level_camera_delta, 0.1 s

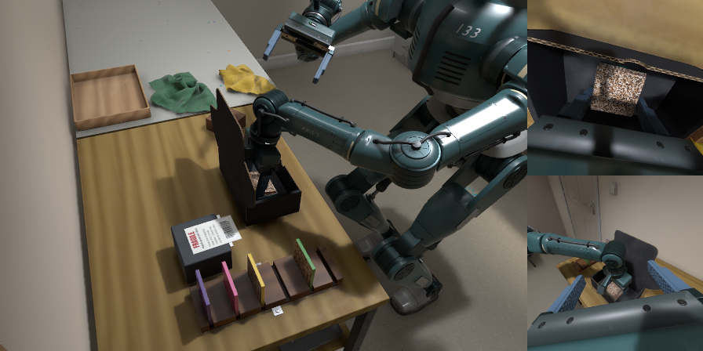R 74 447 813, -40 35 -85, -91 -27 32, 110. L -6 693 698, -17 98 -7, 36 0 -93, 75. Base. Camera 725, 2 70 72, 100 -3 0

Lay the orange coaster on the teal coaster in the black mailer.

R500500500 L501507501498500505513 B500500500
